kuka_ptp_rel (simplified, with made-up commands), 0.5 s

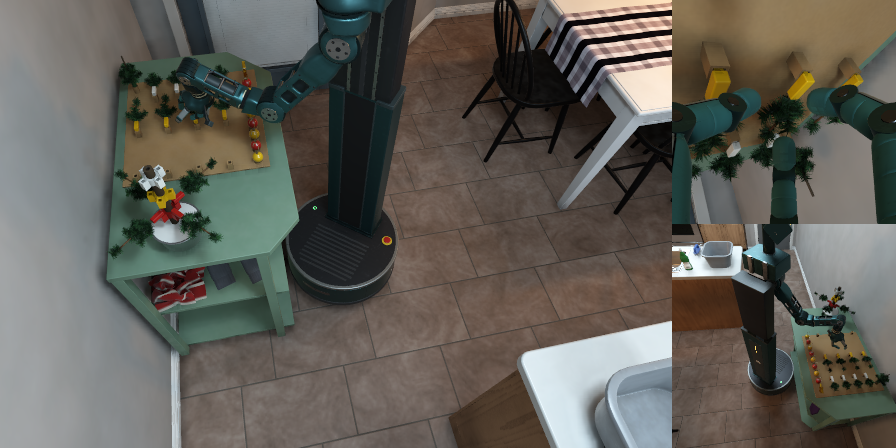R joints 75 31 82 -15 -113 -18, 190 -541 932, 12 -61 -78, 49 -65 58, 38, tips 0 -28 153, 24 14 153, -23 13 153. Torso joints 720. Base. Camera 971 432 2048, -48 -23 -85, -47 88 2

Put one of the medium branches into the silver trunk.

PTP_REL {A1 9.20, A2 7.22, A3 -10.23, A4 -11.57, A5 2.27, A6 -46.82}
GRIP(38.2)
